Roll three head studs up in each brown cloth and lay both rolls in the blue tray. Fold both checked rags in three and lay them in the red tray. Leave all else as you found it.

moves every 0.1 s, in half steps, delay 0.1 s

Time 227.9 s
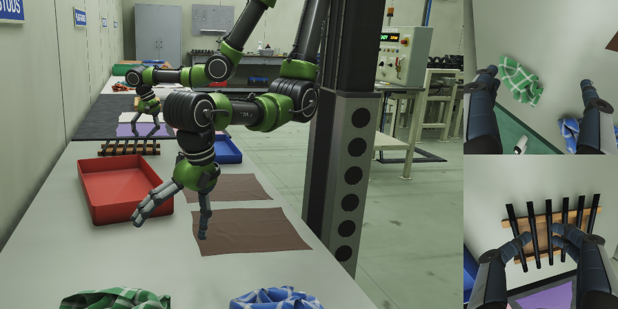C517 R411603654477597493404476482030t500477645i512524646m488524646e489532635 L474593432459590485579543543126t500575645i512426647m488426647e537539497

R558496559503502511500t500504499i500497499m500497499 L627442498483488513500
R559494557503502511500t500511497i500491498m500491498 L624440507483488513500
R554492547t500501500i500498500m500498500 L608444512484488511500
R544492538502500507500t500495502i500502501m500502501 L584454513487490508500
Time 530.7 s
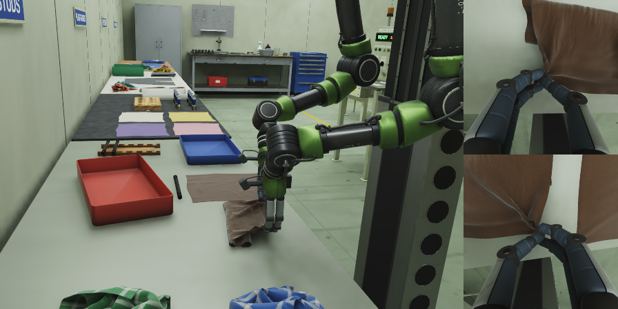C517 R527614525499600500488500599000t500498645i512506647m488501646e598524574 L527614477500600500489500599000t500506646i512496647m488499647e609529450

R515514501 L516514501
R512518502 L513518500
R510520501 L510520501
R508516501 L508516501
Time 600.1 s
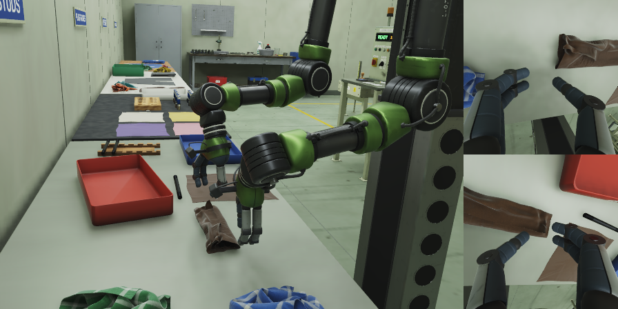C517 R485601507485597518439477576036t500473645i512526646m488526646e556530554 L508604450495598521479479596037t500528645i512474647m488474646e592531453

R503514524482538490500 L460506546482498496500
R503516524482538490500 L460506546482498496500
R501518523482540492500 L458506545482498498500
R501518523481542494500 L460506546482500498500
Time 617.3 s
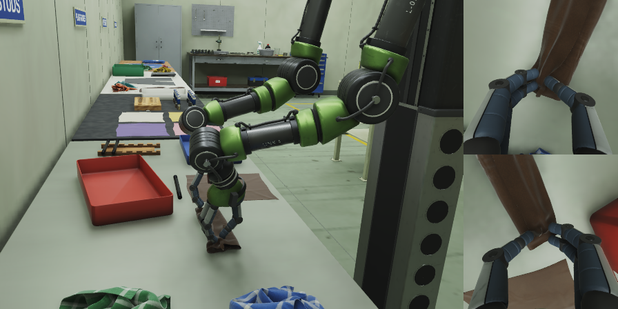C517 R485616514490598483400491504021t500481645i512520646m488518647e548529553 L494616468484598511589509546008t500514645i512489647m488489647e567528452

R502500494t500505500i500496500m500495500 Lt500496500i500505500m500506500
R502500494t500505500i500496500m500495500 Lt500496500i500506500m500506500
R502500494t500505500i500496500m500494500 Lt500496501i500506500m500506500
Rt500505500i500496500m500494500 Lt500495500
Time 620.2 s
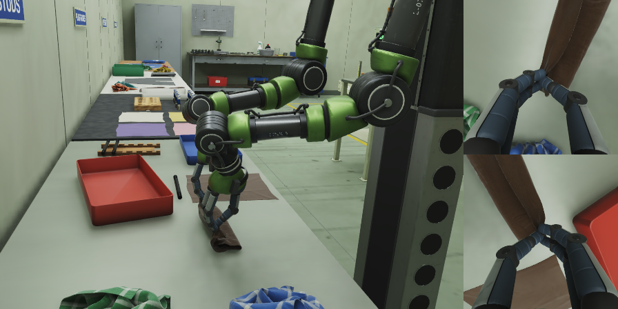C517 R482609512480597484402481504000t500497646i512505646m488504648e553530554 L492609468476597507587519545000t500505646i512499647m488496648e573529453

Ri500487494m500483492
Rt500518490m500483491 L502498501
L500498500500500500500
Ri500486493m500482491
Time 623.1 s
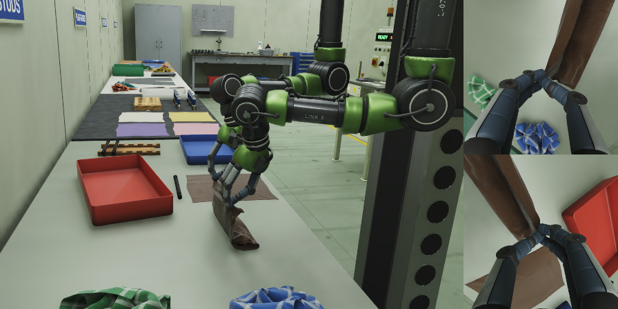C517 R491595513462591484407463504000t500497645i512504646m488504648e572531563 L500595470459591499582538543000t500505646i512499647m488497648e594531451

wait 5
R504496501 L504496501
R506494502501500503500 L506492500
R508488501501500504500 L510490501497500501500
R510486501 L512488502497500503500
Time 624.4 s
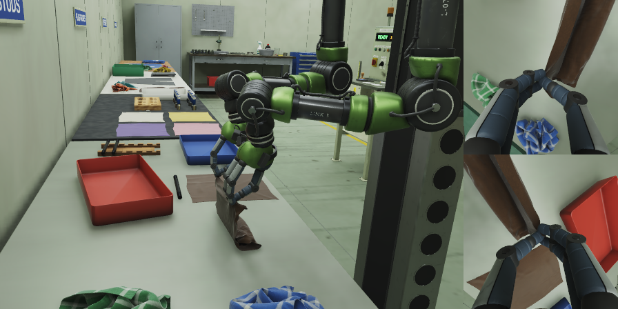C517 R493592514459590484409460504000t500497645i512504646m488504648e574530565 L502592470457590497581540542000t500505645i512499647m488497648e597531451

R514482502500500506500 L516486503496500505500
R513482504500500506500 L514486502496500505500
R514480502500500506500 L514486502496500505500
R514480502 L514486502498500506500
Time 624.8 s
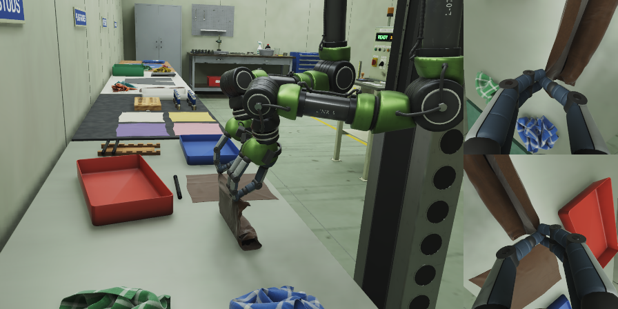C517 R494589514457589484410457504000t500497645i512504646m488504648e577530566 L504590471455589496580543542000t500505645i512499647m488497648e600530450

R514482502501500504500 L516486503498500506500
R512482502501500504500 L514486502498500506500
R510484501501500504500 L512486502
R509486503501500504500 L512490502497500503500
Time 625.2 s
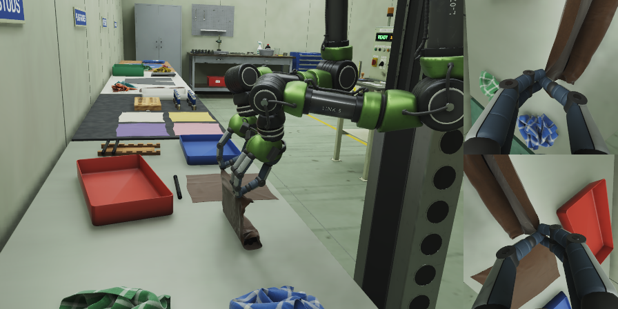C517 R496587514454588485411455504000t500497645i512504646m488504648e579529568 L506588471452588495579546541000t500505645i512499647m488497648e603530449

hold
hold
hold
hold
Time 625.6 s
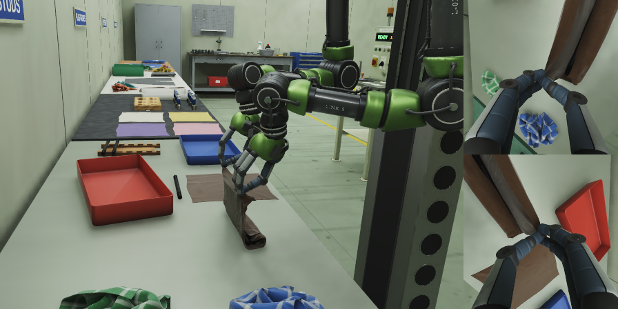C517 R497585515453587485412453504000t500497645i512504646m488504648e581529569 L507588471451587494578547541000t500505645i512499647m488497648e605530448

hold
R496508499501500503500 L496508499499500502500
R491520497501500504500 L490520499499500504500
R483536494499500508500 L484536497497500508500
R480548496499500510500 L480548496497500509500
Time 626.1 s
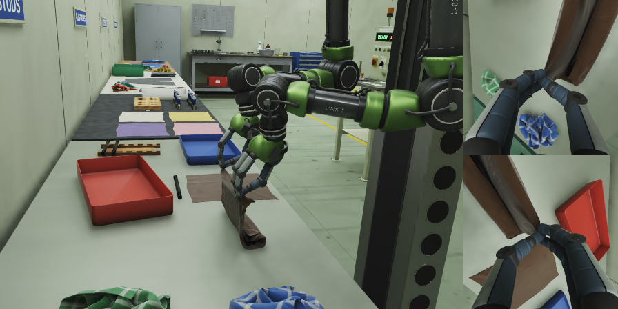C517 R496587515452587485412452504000t500497645i512504646m488504648e580529569 L506589471450587493578548540000t500505645i512499647m488497648e604530449

R482554496500500513500 L484554497494500511500
R488556498500500513500 L490554499494500511500
R494552498500500513500 L496550499494500513500
R500550500500500513500 L504546499494502511500
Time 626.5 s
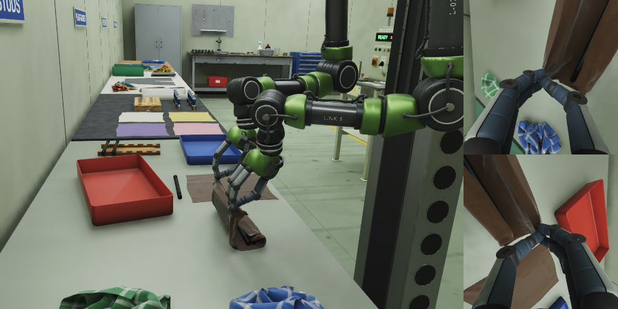C517 R492596514446583485416446504000t500497645i512504646m488503647e580529569 L503598471445583491575554539000t500505645i512499647m488497648e603530448

R512546502501500511500 L516542503494502511500
R522542505501500511500 L527538507494500511500
R534538507501500511500 L539534509494500511500
R543536510500500513500 L549532510496500511500
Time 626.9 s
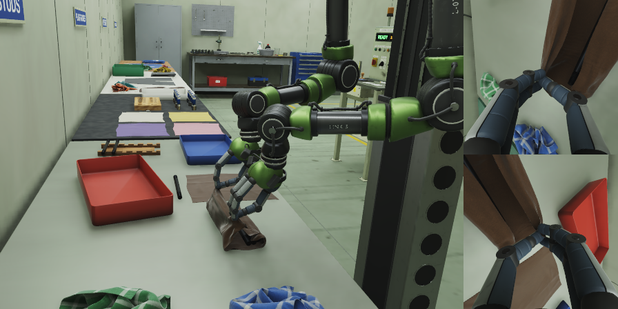C517 R494602514442580485419442504000t500497645i512504646m488503647e581529570 L505604471441580489572558537000t500505645i512499647m488496648e605529447

R549534512500500513500 L553530511496500511500
R551532511501500511500 L553528511497500509500
R547528509499500508500 L549524510
R543526510500500506500 L546522509497500503500
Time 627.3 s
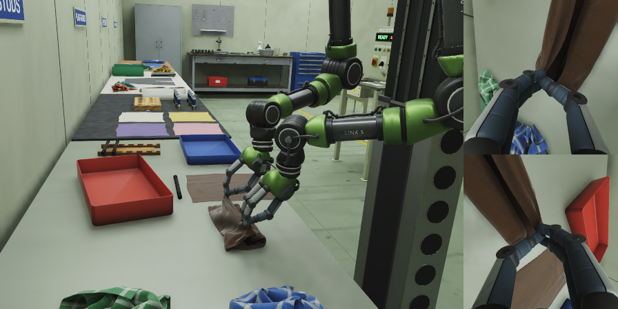C517 R501608516437576486423437504000t500497645i512504646m488503647e585527576 L513609473437576487569563536000t500505645i512499647m488496648e611528443

R541524509 L541518509
R539520509 L539518509
R537518508 L535516507
R531518508 L532514506
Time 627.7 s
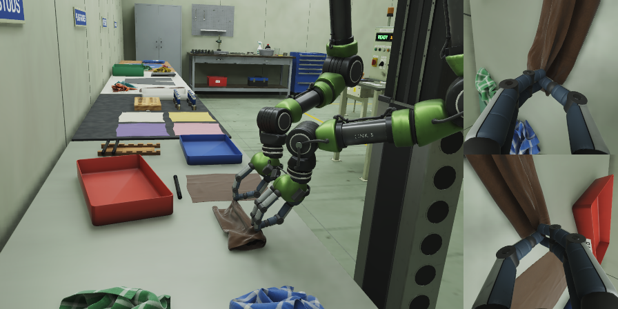C517 R508612517435575486424435504000t500497645i512504646m488503647e588526581 L520612474436576486568564535000t500505645i512499647m488496648e614527439

R523518506 L524514504
R516518503 L516516503
R508518501 L508516501
R504518501 L504518501
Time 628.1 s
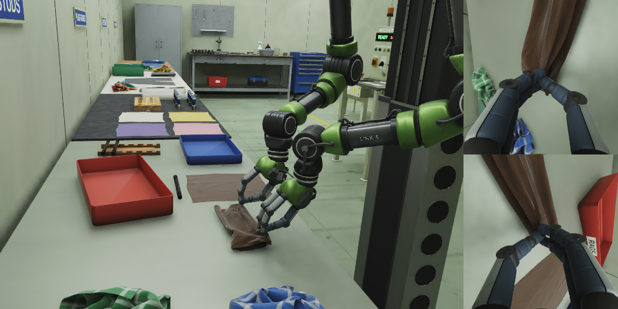C517 R511614518435575486424435504000t500497645i512504646m488503647e588525583 L523614475436575486568564535000t500505645i512499647m488496648e615526437

R502518501 L502516501
R502516501 L500516500
R500514500 L500514500
R500510500 L500512500
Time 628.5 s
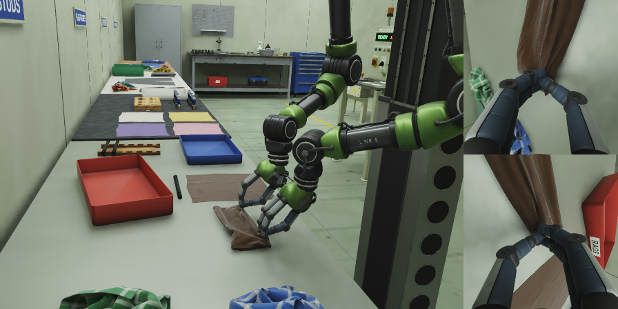C517 R511617518435575486424435504000t500497645i512504646m488503647e587526582 L523617475436576486568564535000t500505645i512499647m488496648e614526438

R500508500
L502504501
hold
R500500500
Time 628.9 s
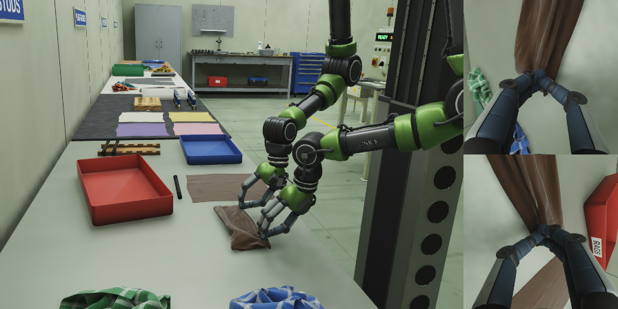C517 R511618518435575486424435504000t500497645i512504646m488503647e587526582 L523618475436575486568564535000t500505645i512499647m488496648e614527438

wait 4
L498502499
hold
hold
hold
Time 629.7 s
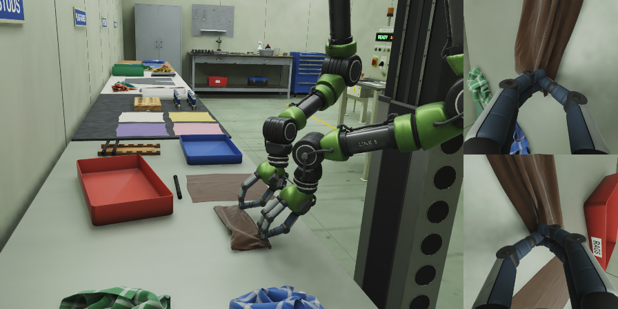C517 R511618518435575486424435504000t500497645i512504646m488503647e587526582 L523618475436576486568564535000t500505645i512499647m488496648e613527438

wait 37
L498500499
R496500499 L496500499
R494500500 L492500497
R492498499501500498500 L491500497
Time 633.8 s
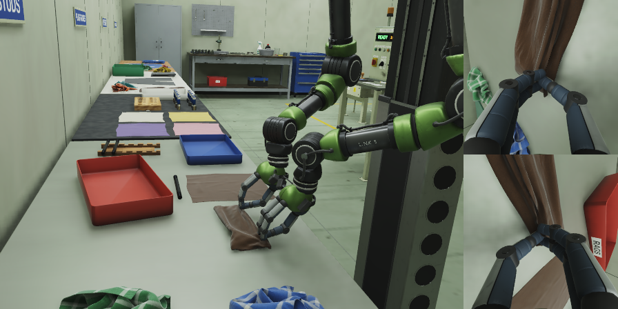C517 R511618518435575486424435504000t500497645i512504646m488503647e587526582 L522618475436576486568564535000t500505645i512499647m488496648e613527438

R490498499 L489498496502500501500
R490498499 L489498496
R488498498 L487498496
R490498499 L486496498
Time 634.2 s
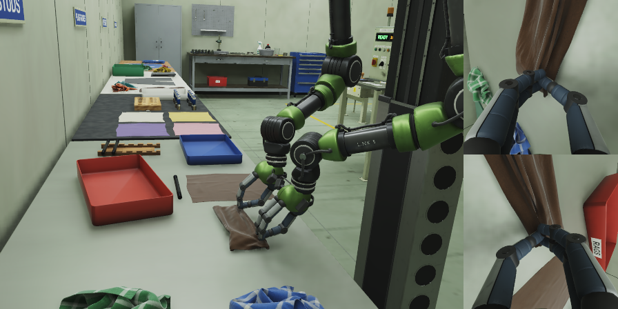C517 R510618518436576486423436503000t500497645i512504646m488503647e586526581 L521618474436576487568564535000t500505645i512499647m488496648e613527439

R490496499 L489496496
R490496499 L488496498
R491496497 L488496498
R491498497 L488496498
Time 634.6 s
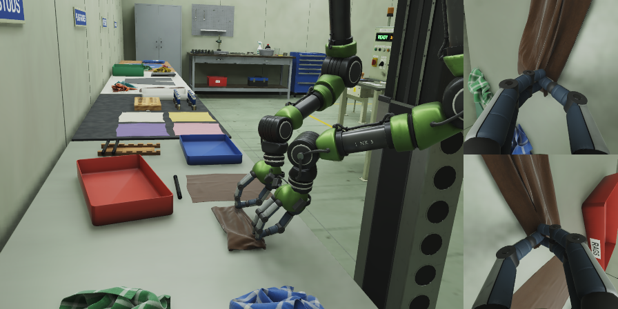C517 R508617517436576486423436503000t500497645i512504646m488503647e586526580 L519617474436576487568564536000t500505645i512499647m488496648e613527440

R491498497 L489498496
R490498499 L489498496
R488498498 L487500496
R488498498 L486498498
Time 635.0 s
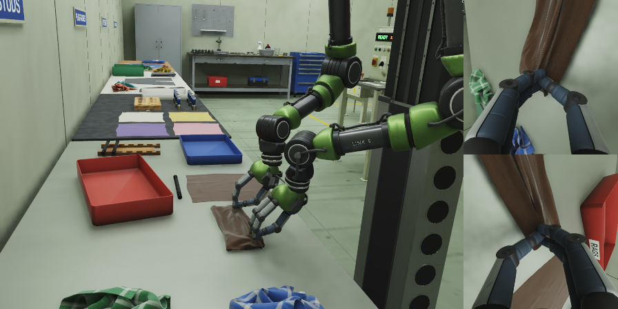C517 R506617517436576486423436503000t500497645i512504646m488503647e585527578 L517617473436576487568564536000t500505645i512499647m488496648e612528442

R489500496 L486498498
R491500497 L490498499
hold
L498500499
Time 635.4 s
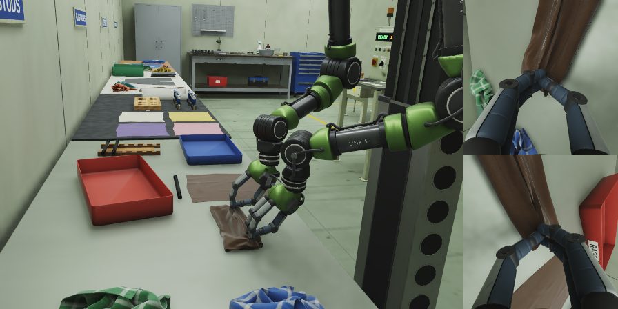C517 R504617516436576486423436503000t500497645i512504646m488503647e585527577 L515617473436576487568564536000t500505645i512499647m488496648e611528443

hold
L500500500
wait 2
R498494499 L498494499
R494488500 L494488498
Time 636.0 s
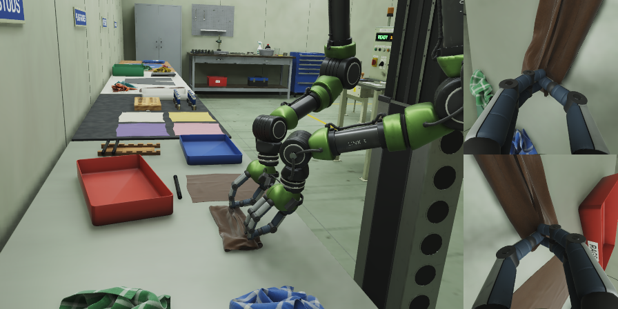C517 R504617516436576486423436503000t500497645i512504646m488503647e585527577 L514617473436576487568564536000t500505645i512499647m488496648e610528443

R488478498499500497500 L489480496501500498500
R484470497 L484472497
R482462496499498496500 L480466496501500496500
R480460496499498496500 L480462496499500496500
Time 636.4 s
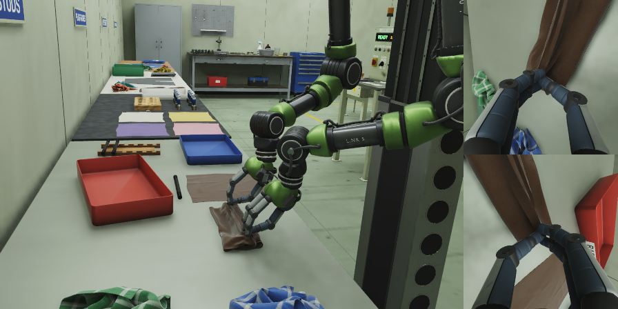C517 R502613516437576485422437503000t500497645i512504646m488503647e585527576 L512613473437576487569563536000t500505645i512499647m488496648e610528444

R478456495500500494500 L478460495502500494500
R478456495500500494500 L478460495502500494500
R478452495499500491500 L477456494503500492500
R478450495499500489500 L476456496503500491500
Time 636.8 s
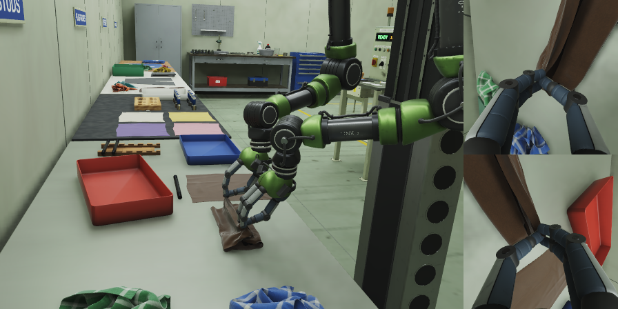C517 R499607515440578485421439503000t500497645i512504646m488503647e584528574 L509608472439578488570561536000t500505645i512499647m488496648e609528445

R478450497500500487500 L476452496506500489500
R478448497500500487500 L477452494506500489500
R476446496500500487500 L477450494506500489500
R477446494499500489500 L478450495506500489500
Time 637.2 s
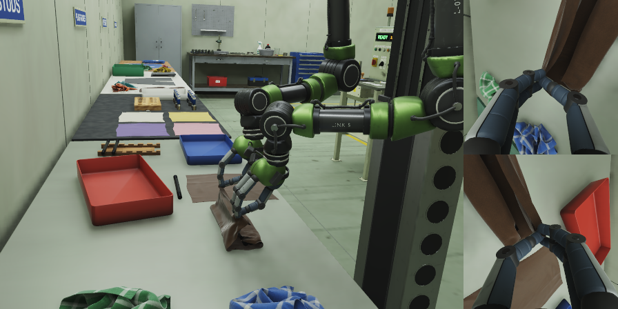C517 R496600515445582485417445503000t500497645i512504646m488503647e583529571 L506601471443582490574556538000t500505645i512499647m488496648e606529447

R480452496499500489500 L482456496505500491500
R487460496 L484464497504500493500
R492474497 L490476499502500494500
hold
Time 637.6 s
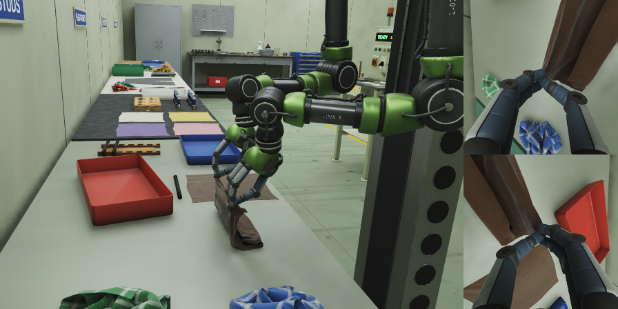C517 R493592514449585484414449503000t500497645i512504646m488503647e579529568 L503594471447585493576551539000t500505645i512499647m488496648e603530449

R500494500501500498500
hold
hold
hold
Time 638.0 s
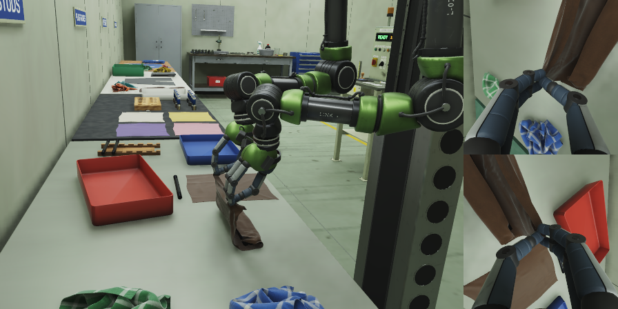C517 R492591514450585485413450503000t500497645i512504646m488503647e578530568 L502593471448585492577550539000t500505645i512499647m488496648e601530449

hold
hold
hold
L504498501
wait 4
R508492503499500502500 L508492501499500502500
R518486504499502504500 L518486502499500504500
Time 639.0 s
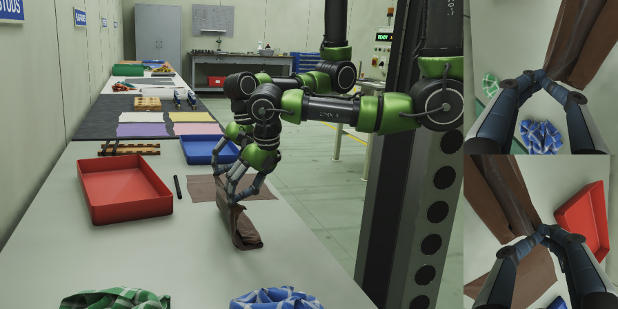C517 R492591514450585485413450503000t500497645i512504646m488503647e578530568 L502593471448585492577550539000t500505645i512499647m488496648e602530449

R532478506500502506500 L532480504498500506500
R546476509499502510500 L544480508497500508500
R557482512500500513500 L554484509497498509500
R563492514499500515500 L559492513494500511500
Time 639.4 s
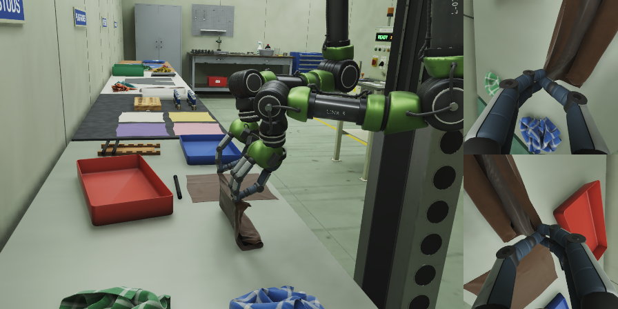C517 R496589514448584485415448504000t500497645i512504646m488503647e582529571 L506591471446584492576552539000t500505645i512499647m488496648e606529448

R569504514501500515500 L565502515494500513500
R573514514501500515500 L568512516493500515500
R573522516501500517500 L569518514493500515500
R571528515499500516500 L567524514493500515500
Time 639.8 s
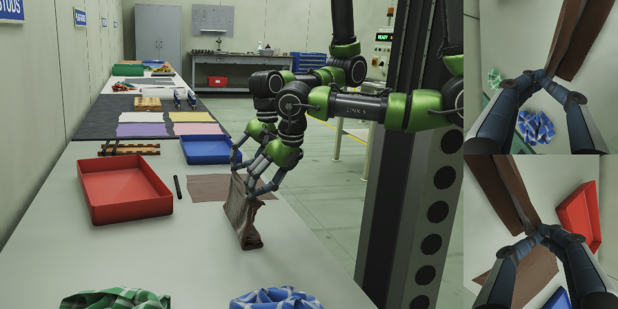C517 R505589517441580485419441504000t500497645i512504646m488503647e590525580 L515591473441580489572558537000t500505645i512499647m488496648e615527442

R566532516499500515500 L563528512494500513500
R561538514500500513500 L559534511494500513500
R557544512501500511500 L555540512496500511500
R551550511499500510500 L551546511497500509500
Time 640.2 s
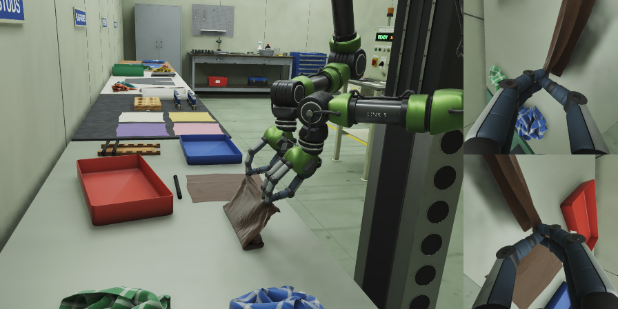C517 R517594519434574486425434504000t500497645i512504646m488503647e591520595 L526595476435574485567566535000t500505645i512499647m488496648e621523430

R547552509499500510500 L547548511497500509500
R543552510499500508500 L543550510496500507500
R539550509500498506500 L537546508496502507500
R534546507501498504500 L532544506
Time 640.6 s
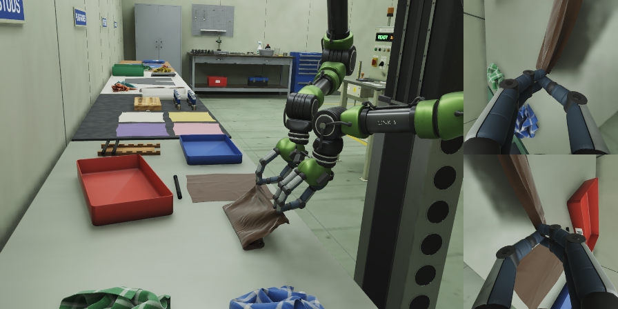C517 R524602521430570486428430504000t500497645i512504646m488503647e585519602 L533603477431571484564570534000t500505645i512499647m488496648e618522423

R530544506 L528542505
R528542505 L526540504
R525540506 L523538506
R522540505 L522536505
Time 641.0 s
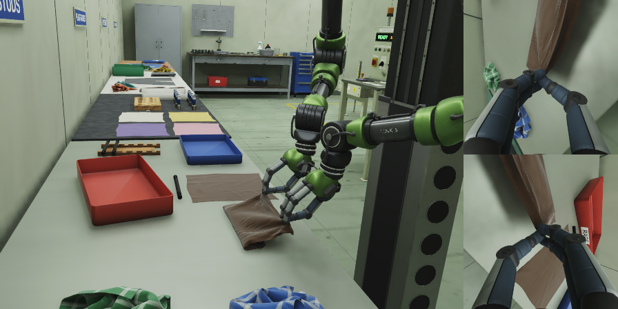C517 R528608522429569485430429503000t500497645i512504646m488503647e580519603 L537609478430569483563571532000t500505645i512499647m488496648e615522421

R520538504 L518536504
R516536503 L516534503
R512530502 L512530502
R508524501 L508522501
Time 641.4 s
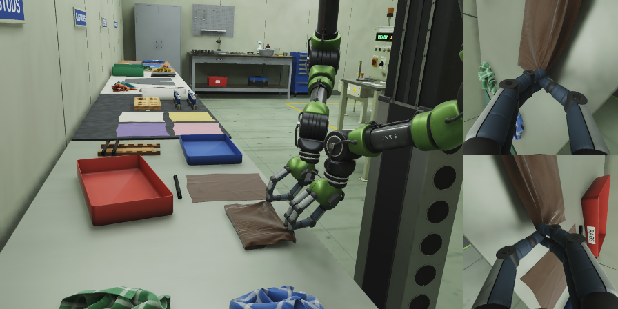C517 R531614522429569485430429503000t500497645i512504646m488503647e576520603 L540614479430569484563571532000t500505645i512499647m488496648e612523420

L504514501
hold
L502502501
hold
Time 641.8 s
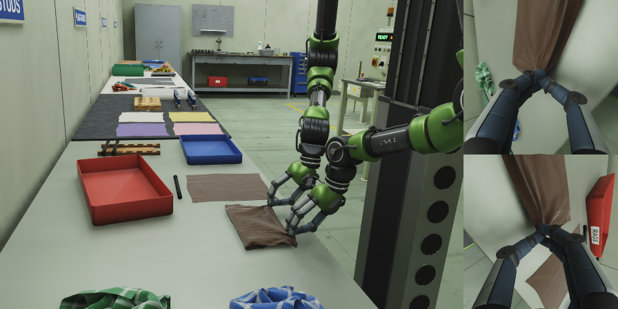C517 R532617522430569485429429503000t500497645i512504646m488503647e575520602 L541617479430570484563571532000t500505645i512499647m488496648e611523421

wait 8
Rt500521487i500484492
Rt500515491i500490494m500487492 Lt500485491i500511493m500514492
Rt500499497i500502498m500501497 Lt500499497i500497498m500499497
Rt500488500i500511500m500511499 Lt500510500i500486500m500490498
Rt500485501i500513501m500513500 Lt500513501i500488500m500488499
Rt500485502i500512502m500513501 Lt500513502i500488501m500488501
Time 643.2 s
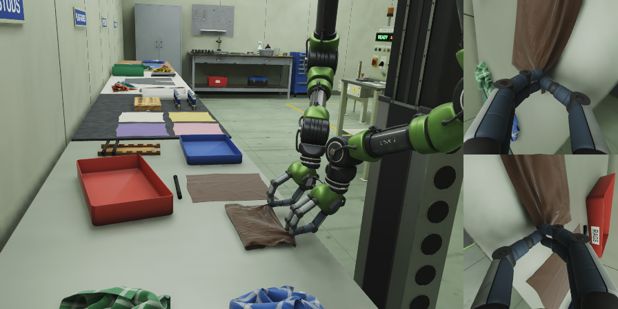C517 R532617522430570485429429503006t500488645i512512646m488511646e575520602 L541617479430570484563571532006t500512645i512490646m488490646e611523421

Rt500494501i500505501m500506501 Lt500505501m500494501
Rm500501500 Li500497500
Rt500501500i500499500
hold
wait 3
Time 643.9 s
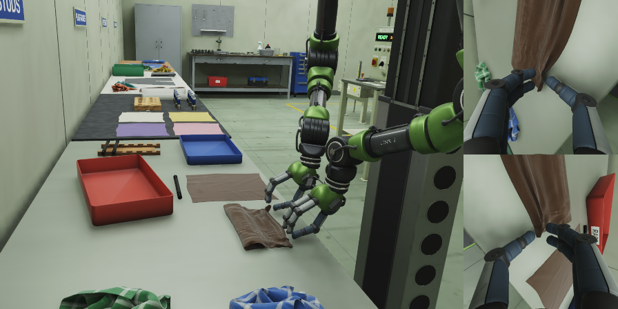C517 R532617522430570485429429503016t500482646i512516647m488516646e575520602 L541617479430570484563571532017t500517646i512484646m488484647e611523421

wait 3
R511500504 L510500501
R523500508 L518498502
R533498509 L528496503500498500500
R534490507502500501500 L533492502
R522466497504498506500 L532482494501494498500
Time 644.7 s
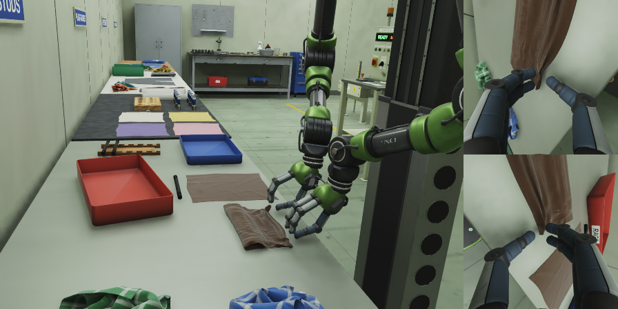C517 R535617523430569485429429503016t500482646i512516647m488516646e571520604 L543617479430570483563571533017t500517646i512484646m488484647e609523419

R509442484507496511500 L526468479501492496500
R492440468508494515500 L519446460504488493500
R477450455508492515500 L514432444504486493500
R459468440506492515500 L511426434504486493500
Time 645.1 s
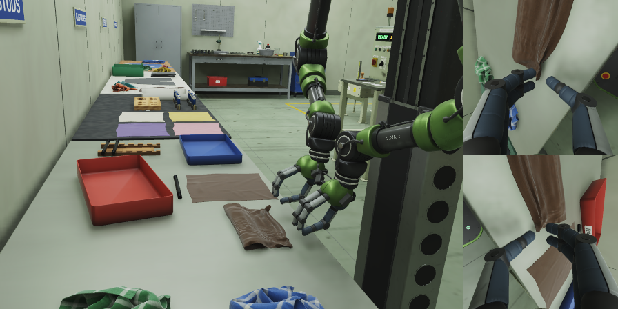C517 R537610521426566486433426500016t500482646i512516647m488516646e565520604 L547612476433571481563569536017t500517646i512484646m488484647e612519412

R445478429506492515500 L507430433504484493500
R431486422506492515500 L501434433506484494500
R422490424506492515500 L495438431507484492500
R418496429506492515500 L487442430507486492500
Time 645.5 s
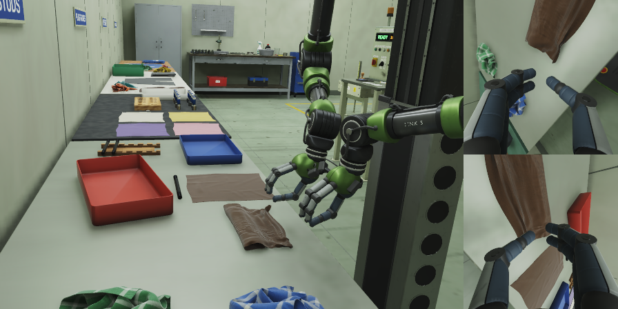C517 R530606511423562485438421495016t500482646i512516647m488516646e569523597 L548602467437574478562566542017t500517646i512484646m488484647e624514411

R420502438504494512500 L483444429505486491500
R421512446503494509500 L478448427504484493500
R423522453504496508500 L475450429504484493500
R430528462502496507500 L473458434504486495500
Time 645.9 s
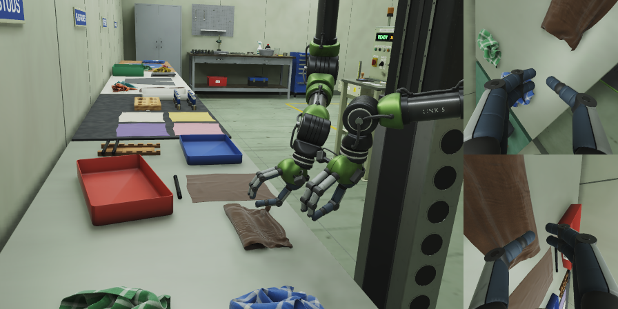C517 R517606501419557483444418490016t500482646i512516647m488516646e572527585 L547593456442578476562561550017t500517646i512484646m488484647e644511431

R442528470 L476468446504490495500
R462520481 L483480461503494497500
hold
hold
